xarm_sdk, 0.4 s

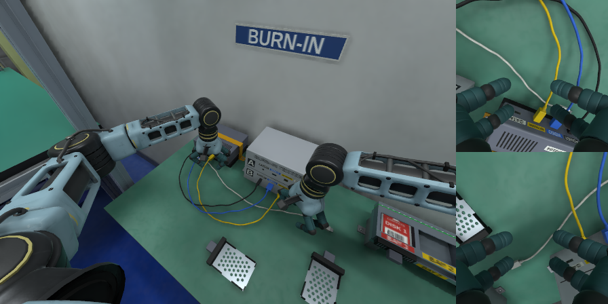R 422 -65 91, -1 1 -100, 71 71 0, 43, tips 19 -28 113, 19 31 116, -19 29 114, -19 -31 116. L 512 249 89, -1 0 -100, -24 97 1, 42, tips 19 27 112, 19 -31 116, -19 -30 115, -19 31 116. Base. Camera 131 31 575, 67 26 -70, 37 -93 0
right.set_servo_cartesian([422.4, -65.4, 90.6, 179.9, -1.1, 134.9])
right.set_gripper_position(324)
right.move_thumb(18.7, -28.2, 112.7)
right.move_index(18.6, 30.6, 115.6)
right.move_middle(-18.6, 28.6, 113.8)
right.move_ring(-18.6, -30.6, 115.5)
left.set_servo_cartesian([512.3, 249.3, 89.1, 179.6, -0.5, -166.2])
left.set_gripper_position(319)
left.move_thumb(18.6, 27.1, 112.0)
left.move_index(18.6, -31.0, 116.0)
left.move_middle(-18.6, -29.8, 114.9)
left.move_ring(-18.6, 30.7, 115.8)
base.move(0.0, 0.0, 0.0)

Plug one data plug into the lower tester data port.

right.set_servo_cartesian([415.3, -120.4, 69.4, 180.3, -0.2, 104.9])
right.set_gripper_position(249)
right.move_thumb(18.7, -22.4, 108.4)
right.move_index(18.6, 23.3, 109.6)
right.move_middle(-18.6, 22.4, 108.5)
right.move_ring(-18.6, -23.3, 109.5)
left.set_servo_cartesian([500.6, 216.9, 69.9, 179.5, -0.6, -142.8])
left.set_gripper_position(231)
left.move_thumb(18.7, 22.7, 109.1)
left.move_index(18.6, -23.2, 109.2)
left.move_middle(-18.6, -23.4, 109.0)
left.move_ring(-18.6, 23.0, 109.1)
base.move(0.1, 0.0, 0.0)
